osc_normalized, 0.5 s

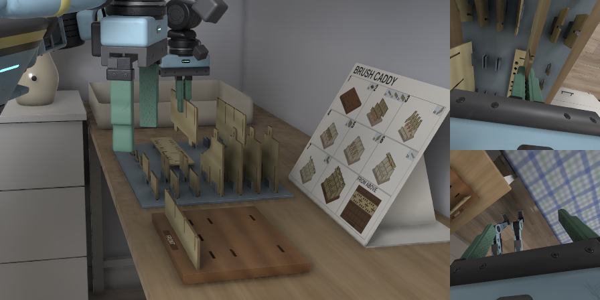R 462 -276 1042, -1 1 -100, 1 -100 -1, 110. L 375 529 917, 0 1 -100, -92 -39 -1, 3. Base. Camera 637 -994 1200, -10 96 -24, 99 11 2

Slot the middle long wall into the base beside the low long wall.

[0.000, 0.000, 0.000, 0.000, 0.000, 0.000, -1.00, 0.151, -0.745, 0.001, 0.000, -0.001, -0.012, 1.00, 0.000, 0.000, 0.000]
